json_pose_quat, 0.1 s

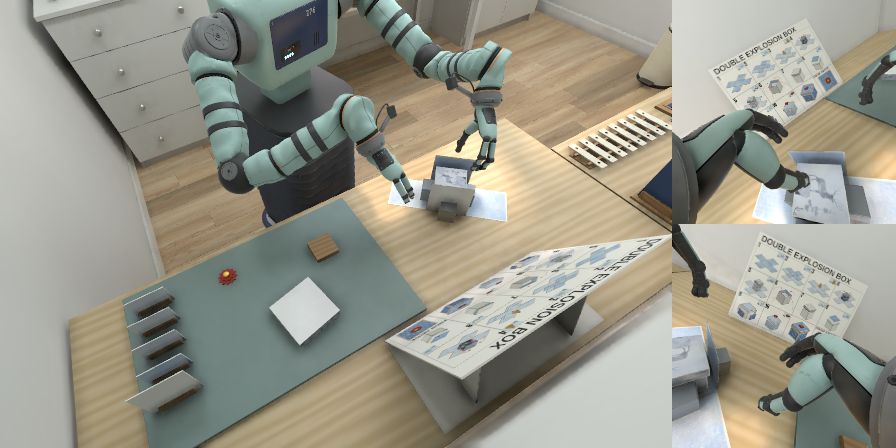R 550 -99 135, 18 33 -93, 92 -40 4, 55, tips 13 6 105, 18 73 105, 3 74 105. L 615 50 167, -12 -35 -93, -92 40 -3, 56, tips 12 -5 104, 18 -73 105, 3 -73 105. Base. Camera 872 -559 740, -47 37 -80, 68 73 -7
{"right": {"position": [0.550, -0.099, 0.135], "rotation": [0.091, -0.819, -0.540, -0.171], "gripper": 0.055, "thumb": [0.013, 0.006, 0.105], "index": [0.018, 0.073, 0.105], "middle": [0.003, 0.074, 0.105]}, "left": {"position": [0.615, 0.050, 0.167], "rotation": [0.150, 0.536, -0.823, 0.118], "gripper": 0.056, "thumb": [0.012, -0.005, 0.104], "index": [0.018, -0.073, 0.105], "middle": [0.003, -0.073, 0.105]}, "base": [0.000, 0.000, 0.000]}

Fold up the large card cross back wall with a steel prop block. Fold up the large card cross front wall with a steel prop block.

{"right": {"position": [0.550, -0.100, 0.135], "gripper": 0.056, "thumb": [0.013, 0.005, 0.105]}, "left": {"position": [0.615, 0.049, 0.167]}, "base": [0.002, 0.049, -0.071]}
